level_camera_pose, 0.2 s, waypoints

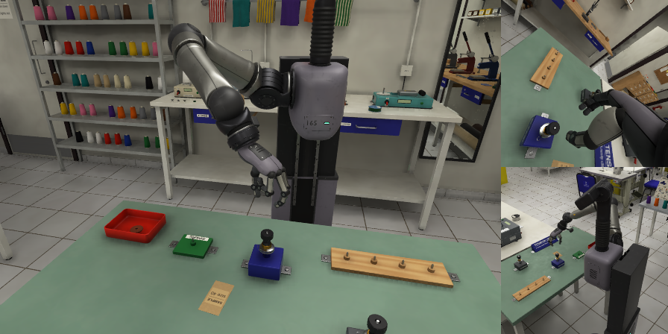R 36 313 540, 0 100 0, 78 0 -63, 40, tips 12 13 104, 20 66 105, 6 66 105, -8 34 55. Base. Camera 501, 0 42 91, 100 0 0
R509578385500600500578500437040t500500500i500500500m500500500r500500500 B500500500

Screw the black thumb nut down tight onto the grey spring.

R509576385500600500578500437040t500499500
